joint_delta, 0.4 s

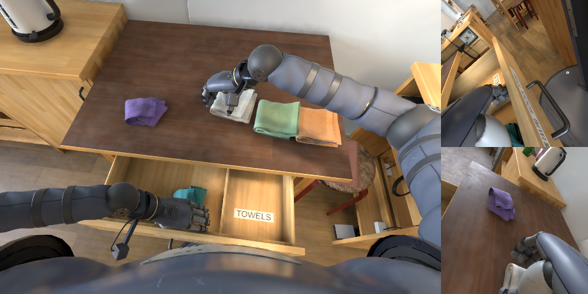R joints 59 28 -72 99 60 -59 8, 520 6 885, -1 1 -100, 53 85 0, 50, tips 15 14 125, 21 79 125, 4 79 125, -13 80 122, -28 82 109. L joints 30 59 -89 127 50 -38 -29, 210 111 735, 0 0 -100, 11 99 0, 96, tips 16 21 118, 20 -115 119, 4 -116 120, -12 -116 116, -28 -113 96. Torso joints 704. Base. Head 0 62. Camera 117 0 1396, 47 0 -88, 0 -100 0

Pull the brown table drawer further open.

R500501500504498499503501t500499500i500500500r500500500l500500500 L479506493515468499508500t503501500i511501501m500500500r500500500l500500500
